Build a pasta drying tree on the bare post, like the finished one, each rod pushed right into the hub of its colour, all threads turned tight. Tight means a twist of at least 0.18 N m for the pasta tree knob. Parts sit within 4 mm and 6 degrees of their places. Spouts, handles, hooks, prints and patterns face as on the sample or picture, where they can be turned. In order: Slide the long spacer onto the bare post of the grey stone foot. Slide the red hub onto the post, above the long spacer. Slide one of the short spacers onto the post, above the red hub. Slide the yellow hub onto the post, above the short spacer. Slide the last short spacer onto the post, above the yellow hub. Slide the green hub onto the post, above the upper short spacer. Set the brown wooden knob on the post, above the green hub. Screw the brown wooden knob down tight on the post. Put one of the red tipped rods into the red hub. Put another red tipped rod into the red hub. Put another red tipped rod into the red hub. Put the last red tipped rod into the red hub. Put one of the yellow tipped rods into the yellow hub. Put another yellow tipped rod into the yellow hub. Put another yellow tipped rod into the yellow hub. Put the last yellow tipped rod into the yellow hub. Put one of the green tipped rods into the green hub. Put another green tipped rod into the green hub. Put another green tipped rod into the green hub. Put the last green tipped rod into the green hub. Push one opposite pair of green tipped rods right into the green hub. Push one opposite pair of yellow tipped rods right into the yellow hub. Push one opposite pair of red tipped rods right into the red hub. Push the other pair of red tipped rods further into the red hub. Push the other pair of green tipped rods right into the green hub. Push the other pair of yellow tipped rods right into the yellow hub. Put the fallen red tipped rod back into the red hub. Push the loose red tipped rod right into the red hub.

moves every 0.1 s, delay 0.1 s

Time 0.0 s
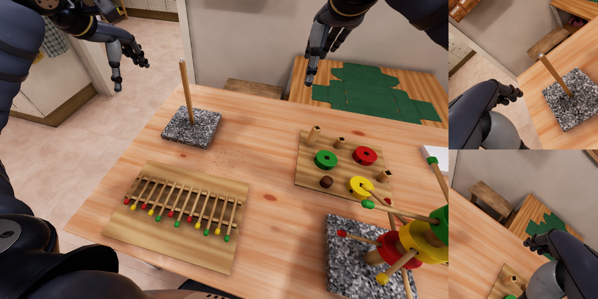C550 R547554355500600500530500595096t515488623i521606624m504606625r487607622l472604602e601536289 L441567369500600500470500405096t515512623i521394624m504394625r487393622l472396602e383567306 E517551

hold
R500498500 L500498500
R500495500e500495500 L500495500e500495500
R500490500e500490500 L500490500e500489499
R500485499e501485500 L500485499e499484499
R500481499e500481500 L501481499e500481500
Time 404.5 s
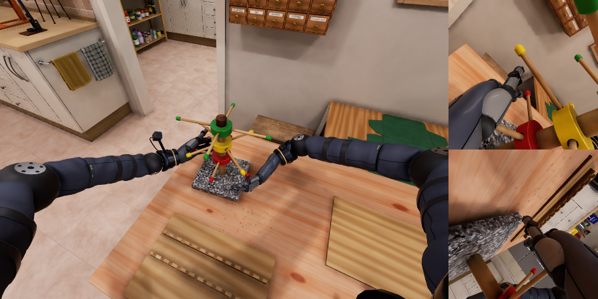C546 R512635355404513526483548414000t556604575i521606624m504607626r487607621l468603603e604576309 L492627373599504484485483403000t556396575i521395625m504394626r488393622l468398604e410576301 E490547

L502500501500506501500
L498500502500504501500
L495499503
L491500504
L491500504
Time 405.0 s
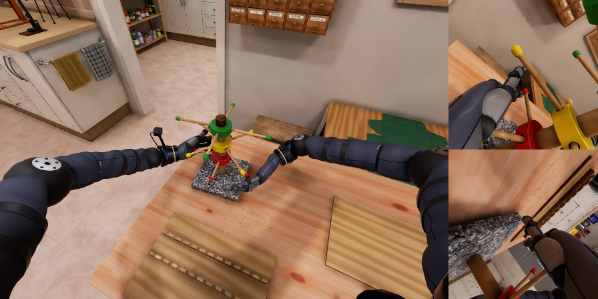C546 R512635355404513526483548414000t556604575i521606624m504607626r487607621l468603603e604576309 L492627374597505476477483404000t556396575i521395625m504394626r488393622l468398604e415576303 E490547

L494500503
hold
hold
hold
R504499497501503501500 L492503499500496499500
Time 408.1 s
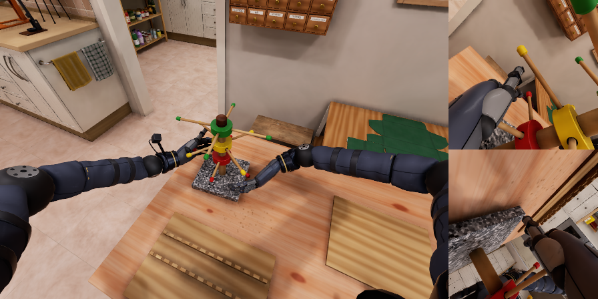C546 R511634354409507542467550420000t556604575i521606624m504607626r487607621l468603603e610577303 L491627373599503490490483402000t556396575i521395625m504394626r488393622l468398604e408577300 E490547

L503500501501506501500
L502500501501506501500
L501499501500505500500
L498499502500503500500
L495500503
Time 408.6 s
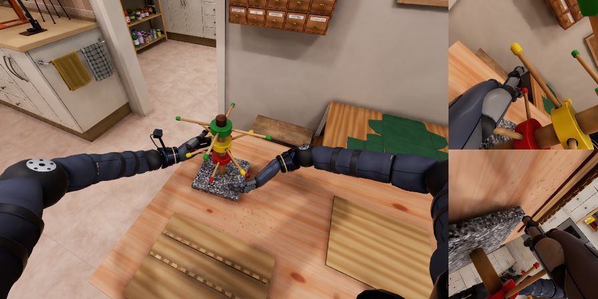C546 R511634354409507542467550420000t556604575i521606624m504607626r487607621l468603603e610577303 L492627373597504478479484404000t556396575i521395625m504394626r488393622l468398604e414576303 E490547

L491500504
L490500504
L494500503
L498500501
hold
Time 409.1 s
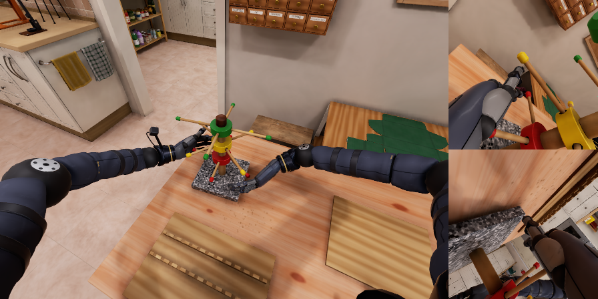C546 R511634354409507542467550420000t556604575i521606624m504607626r487607621l468603603e610577303 L489627375597504477478484404000t556396575i521395625m504394626r488393622l468398604e414576303 E490547

hold
R498500501
R496500502
R494500502
R492499503
R491499504
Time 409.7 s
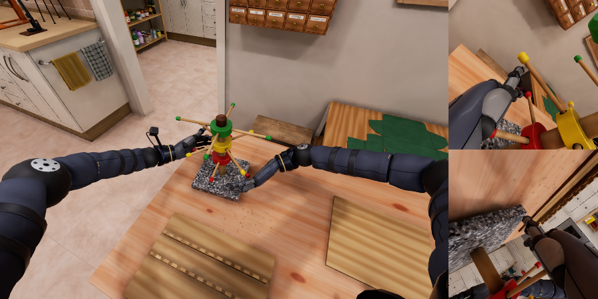C546 R510634355409507542467550420000t556604575i521606624m504607626r487607621l468603603e609578304 L489627374597504477478484404000t556396575i521395625m504394626r488393622l468398604e414576303 E490547

R492499505
R493500505
R493500504
R495499504e495498505
R496499503e496497504
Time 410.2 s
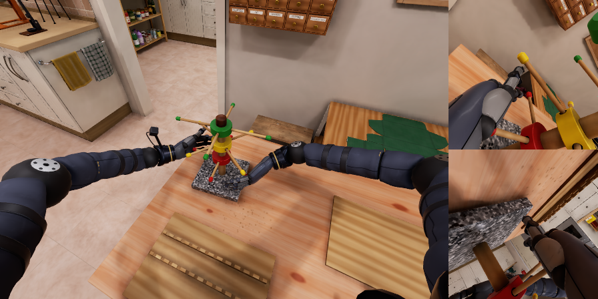C546 R506633357409507542467550420000t556604575i521606624m504607626r487607621l468603603e605578307 L489627375597504477478484404000t556396575i521395625m504394626r488393622l468398604e414576303 E490547

hold
hold
R499500502499497499500r501500500
R500499502499495498500
R500499503499494498500
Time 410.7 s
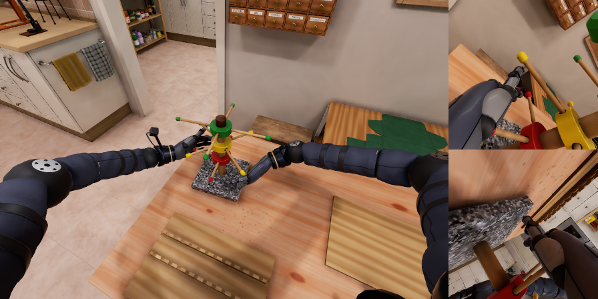C546 R505634358409507540468550419000t556604575i521606624m504607626r487607621l468603603e604578308 L489627375597505477478484404000t556396575i521395625m504394626r488393622l468398604e414577303 E490547

R501499503499494499500r500499501
R501499504499494499500
R500499504499493498500
R500499503499493498500r499499500
R500499503499494498500r499500499
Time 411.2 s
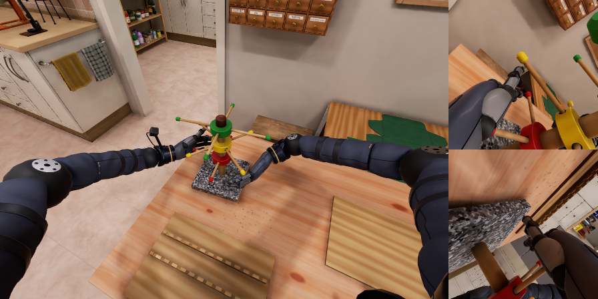C546 R506633358405510530478549416000t556604575i521606624m504607626r488607622l468603603e600577311 L489627375597504477478484404000t556396575i521395625m504394626r488393622l468398604e414576303 E490547

R501500501500496499500
R504500499r500502498
R507500497r501502499
R509500496
R507500497r501500501
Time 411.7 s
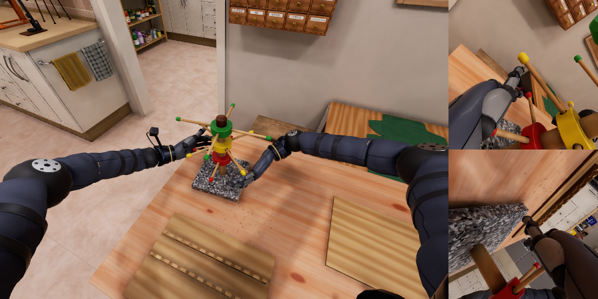C546 R508633357404512524485549414000t556604575i521606624m504607626r487607620l468603603e600576312 L489627374597504477478484404000t556396575i521395625m504394626r488393622l468398604e415576303 E490547

R502500498r500499501
hold
hold
R499501500 L500500497
R498502500 L500500494
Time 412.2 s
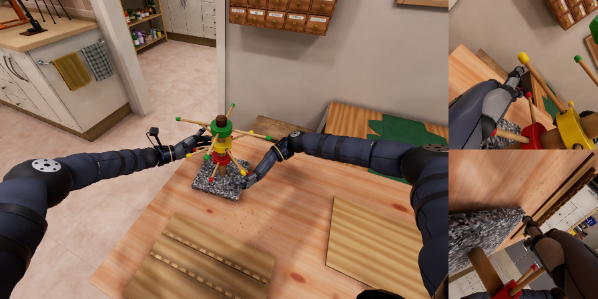C546 R510633356404512523485549414000t556604575i521606624m504607626r488607621l468603603e601576311 L489627374597504477478484404000t556396575i521395625m504394626r488393622l468398604e415576303 E490547

R497503500 L498500492
R496502500 L498500491
R496502501 L501500492
R496502502 L504500494
R495501502 L506501496
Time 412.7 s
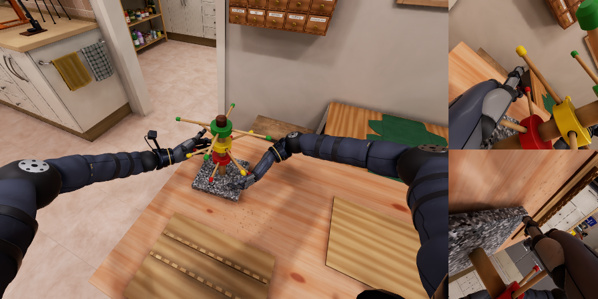C546 R508635356403512523485549414000t556604575i521606624m504607626r488607621l468603603e600577312 L488627371597504477478484404000t556396575i521395625m504394626r488393622l468398604e411575302 E490547

R494500503 L506500497
R494497506 L506500498
R493494509r500499500 L505500499
R491493510r500499501
R488495511r500498501 L505501499
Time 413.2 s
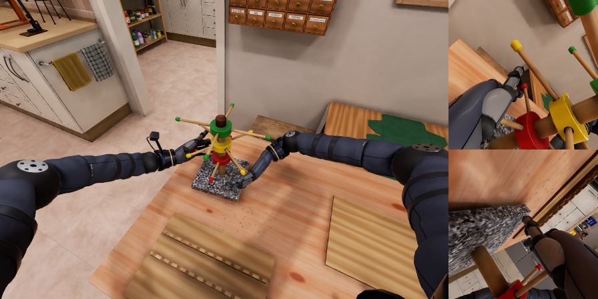C546 R506635358403512523485549414000t556604575i521606624m504607626r488607621l468603603e598577313 L490628370597505477478484404000t556396575i521395625m504394626r488393622l468398604e410575302 E490547

R485497512 L506501500
R484497512 L509501500
R483497511 L513501500
R484497511m500499499r500501500 L514502501
Rr501501499 L511503500
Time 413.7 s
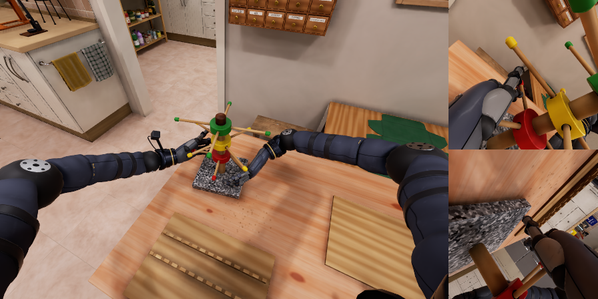C546 R504634360403512523485549414000t556604575i521606624m504607626r487606622l468603603e596578314 L491627371597505477478484404000t556396575i521395625m504394626r488393622l468398604e411575303 E490547

Rr502502499 L508503499
Rr502501499 L506502499
Rm501501501r502500499
Rr502498500
Rm500501502r501497501 Li501497499
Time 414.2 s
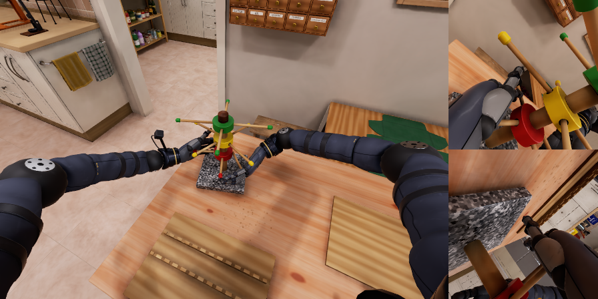C546 R501634361404512524485549414000t556604575i521606624m504606625r488608621l468603603e594578316 L493627371597506477478484404000t556396575i521395625m504394626r488393622l468398604e413576303 E490547

Rm499499502r500497502 L504502499
Rm498498501r499497503 L497504501i501496499
L488505505
L481505508i500501500
L479504508
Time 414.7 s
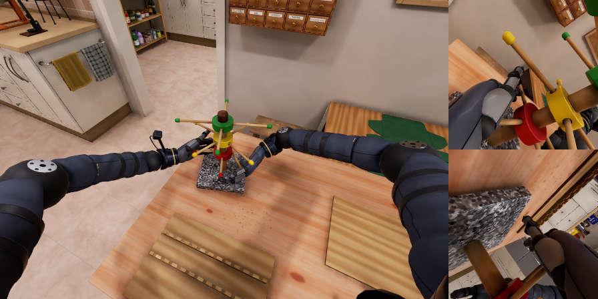C546 R501634361404512524485549414000t556604575i521606624m503606627r487605623l468603603e593578316 L491628372597505477478484404000t556396575i522393624m504394626r488393622l468398604e413577303 E490547

L487503505i499500500
L496501502
Li500497499
Rm502501497r501505496l503501500 L499500500
Rm503503496r502507495 L499500500
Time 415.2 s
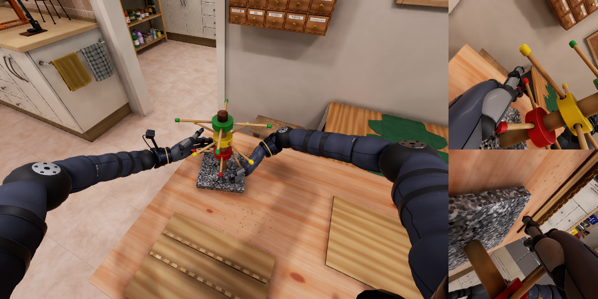C546 R501633362404512524485549414000t556604575i521606624m503606627r487604624l468603603e593578316 L485629374597505477478484404000t556396575i521394624m504394626r488393622l468398604e414578302 E490547

Rm503504496r502507495
R503500498r502505497
R511501492m499501501r501500500l500502499
R517502487m498498503r499495504
R519503485
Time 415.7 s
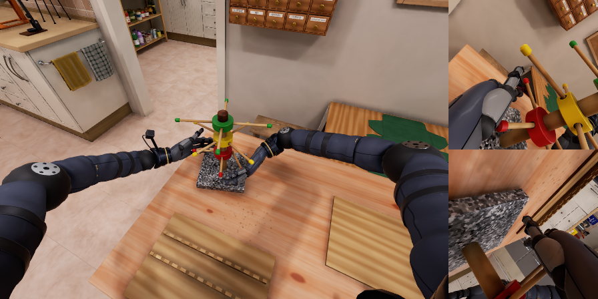C546 R503634360404512524485549414000t556604575i521606624m506610623r489612618l471603603e596578314 L485630374597504477478484404000t556396575i521394624m504394626r488393622l468398604e414578302 E490547

R515502488m499497501
R507501495
hold
hold
hold
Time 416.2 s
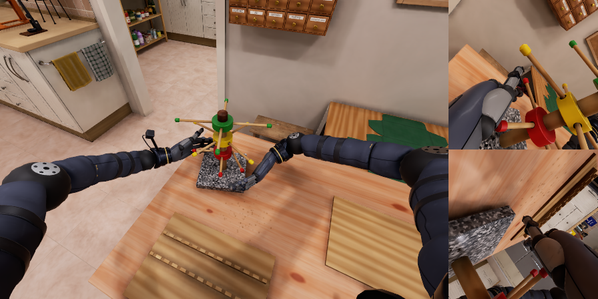C546 R509635356404512523485549414000t556604575i521606624m504606625r488607622l471604602e601577311 L485629374597504477478484404000t556396575i521394624m504394626r488393622l468398604e414578302 E490547

R503499499500505501500e507495497
R506498498501511501500
R511496498503517501500 L500500500
R514494498504522501500
R515494498503525503500
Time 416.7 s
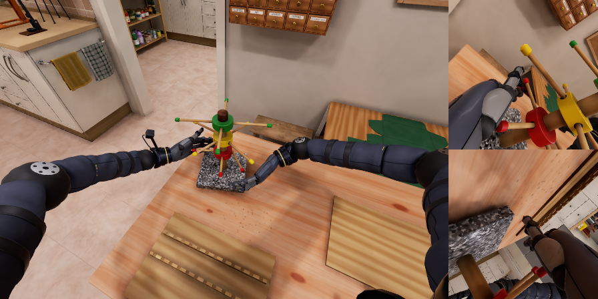C546 R511633356408510538471550418000t556604575i521606624m504606625r488607622l471604602e608575306 L485629374597504477478484404000t556396575i521394624m504394626r488393622l468398604e414578302 E490547

R513494499503525504500
R512494501502524505500
R512495502502522505500
R509497502502516503500
R506498501501509502500
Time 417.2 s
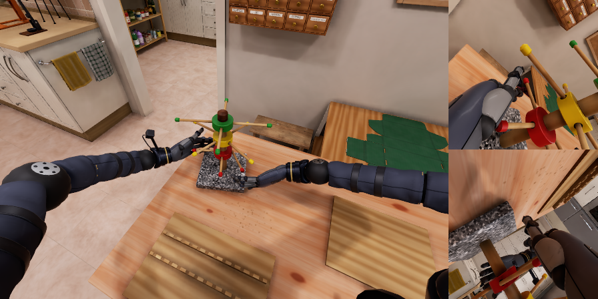C546 R520630357434502575435550443000t556604575i521606624m504606625r488607622l471604602e620577290 L485629374597504477478484404000t556396575i521394624m504394626r488393622l468398604e414578302 E490547

R502499501500504501500
R500500500
hold
hold
R502498501
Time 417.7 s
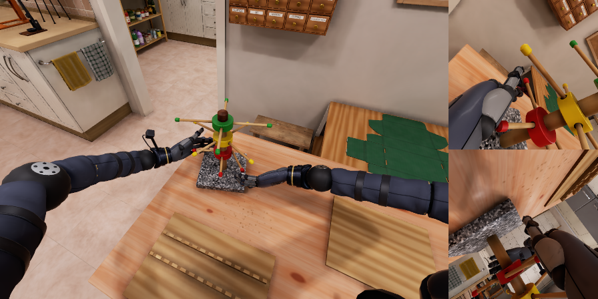C546 R521629358441500581430550449000t556604575i521606624m504606625r488607622l471604602e621579287 L485629374597504477478484404000t556396575i521394624m504394626r488393622l468398604e414578302 E490547

R505497503500499500500
R506497504501498500500
R505498505501496500500
R506499506500494500500
R506500507500493500500
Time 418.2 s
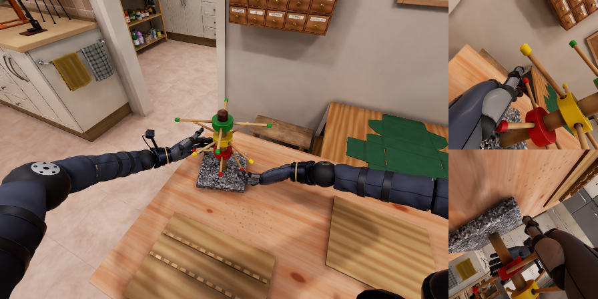C546 R524628360437499578432550446000t556604575i521606624m504606625r488607622l471604602e622578288 L485629374597504477478484404000t556396575i521394624m504394626r488393622l468398604e414578302 E490547

R508500508500491499500r500499499
R508500509500490500500
R508500511500489500500
R507500512500489500500r500501500
R506499513500490500500
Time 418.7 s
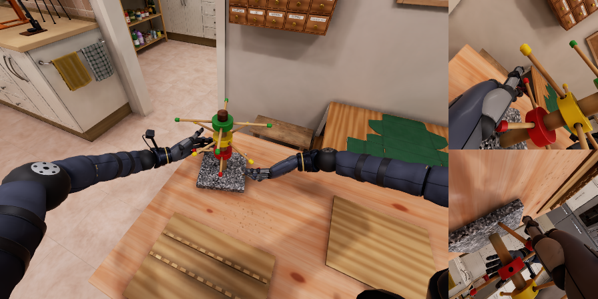C546 R528628364424500565444550434000t556604575i521606624m504606625r488606621l471604602e619576292 L485629374597504477478484404000t556396575i521394624m504394626r488393622l468398604e413578302 E490547

R505500512500491500500
R503499507500494500500
hold
hold
hold
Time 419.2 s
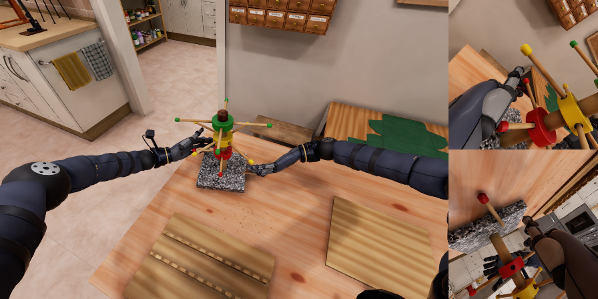C546 R529628368417500556451550428000t556604575i521606624m504606625r488607621l471604602e615576297 L485629374597504477478484404000t556396575i521394624m504394626r488393622l468398604e414578302 E490547

R500496501503498497500 L493500497504497499500
R500492502506495494500 L484500494507494498500
R499488502510492491500 L470495490508488501500
R499486502513490488500 L461487487509482504500
R500485503514488487500 L461476489511481505500
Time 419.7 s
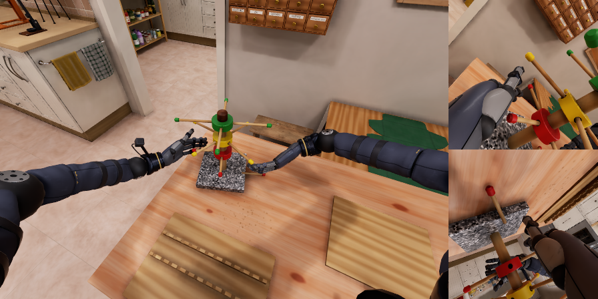C546 R529625368413502550461560430000t556604575i521606624m504606625r488607621l471604602e615573298 L478629372599506487488492401000t556396575i521394624m504394626r488393622l468398604e403578297 E490547

R500485503514488486500e498480508 L469469493513484505500
R501486503514488486500 L480468499517488501500
R501486504515488487500 L488470503521492496500e492512486
R500486503515488487500 L493473505523495493500
R499484503514488486500 L498473506523496491500
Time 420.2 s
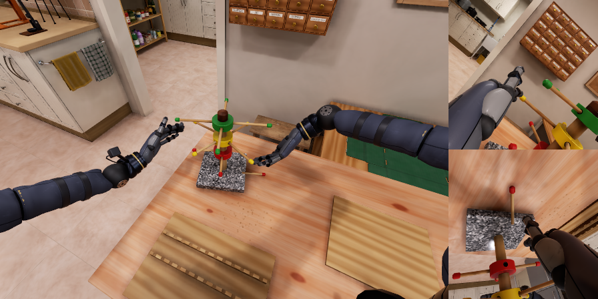C546 R529617369406516530498585448000t556604575i521606624m504606625r488607621l471604602e614564303 L463612371598505519517525405000t556396575i521394624m504394626r488393622l468398604e384579281 E490547

R499483503514488486500 L501475507522497490500
R499483502514488486500 L504475508521498489500
R498483502514489486500 L508475508521497489500
R497483502514489486500 L512474509521496489500
R495485502513489487500 L516476508519496490500
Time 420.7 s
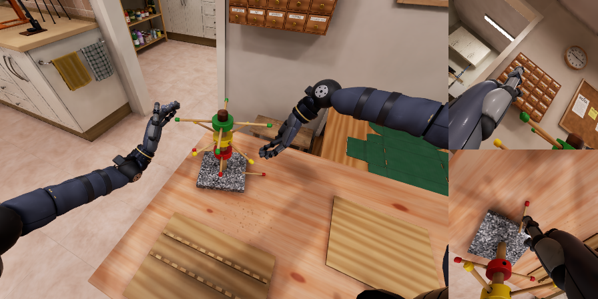C546 R528608370408535515531592475000t556604575i521606624m504606625r488607621l471604602e613555305 L465596375595478521530557423000t556396575i521394624m504394626r488393622l468398604e393588285 E490547

R492488502512490489500 L519479506516496492500
R491493501508493492500 L516488503510496495500
R493496501504497496500e494491505 L511495501505497498500
R495499500502499498500e496494503
Le501499501
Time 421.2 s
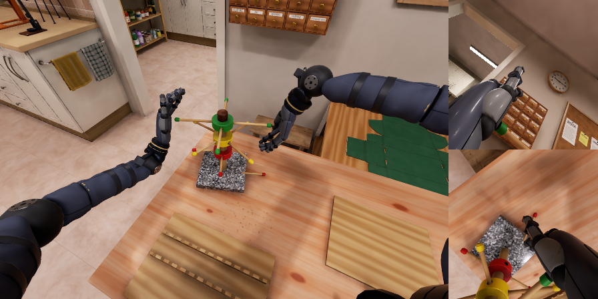C546 R525604371412547510547588495000t556604575i521606624m504606625r488607621l471604602e609549308 L472588378591464521541568439000t556396575i521394624m504394626r488393622l468398604e407593291 E490547

L500500500
hold
hold
hold
R497499500 L502500500
R494499500 L506499499
